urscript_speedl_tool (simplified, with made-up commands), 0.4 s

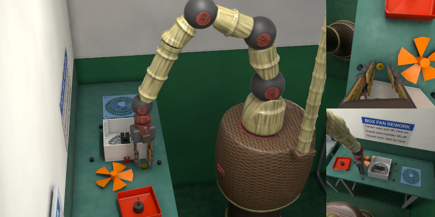R -78 1300 1439, 0 100 -1, -93 0 -36, 36. Base. Camera 1344, 0 59 81, 100 0 0

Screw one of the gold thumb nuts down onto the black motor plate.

speedl(in_tool([-0.002, -0.001, 0.018, 0.00, 0.00, 0.00]), a=5)
rq_move(185)
set_base([0.000, 0.000, 0.000])
